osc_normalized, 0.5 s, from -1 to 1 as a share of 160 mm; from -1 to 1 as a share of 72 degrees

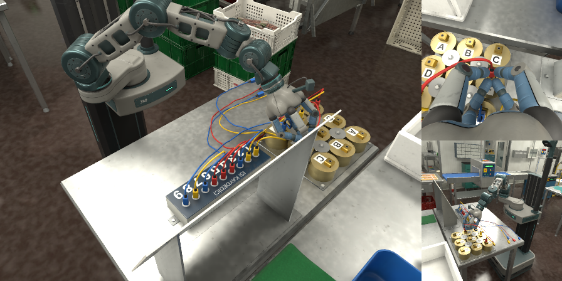R 695 190 92, 65 16 -74, -34 -82 -47, 12, tips 0 -19 157, 19 0 157, 0 12 154, -12 0 154. Base. Camera 1009 -427 717, -54 46 -71, 66 75 -1

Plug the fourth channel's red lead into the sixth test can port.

[-0.005, -0.001, -0.037, -0.004, 0.015, 0.000, 1.00, 0.000, 0.019, -0.010, -0.036, 0.000, -0.023, 0.000, -0.039, -0.023, 0.038, 0.000, -0.023, 0.000, 0.000, 0.000]
